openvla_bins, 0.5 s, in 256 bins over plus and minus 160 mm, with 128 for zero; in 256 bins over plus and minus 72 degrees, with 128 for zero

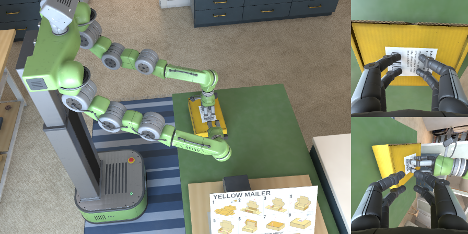R 181 51 1744, -3 -36 93, -8 -93 -36, 18, tips 18 -17 146, 18 17 147, -18 17 147, -18 -17 146. L 169 -27 1892, 6 63 78, -14 -77 63, 37, tips 18 27 147, 18 -26 146, -18 -24 146, -18 23 146. Base. Camera 2350, -5 -63 -78

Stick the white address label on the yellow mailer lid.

128 128 128 128 128 128 37 128 128 128 128 128 128 128 128 128 128 128 128 128 128 128 128 128 128 173 128 140 128 128 113 128 128 108 125 128 153 124 128 128 128
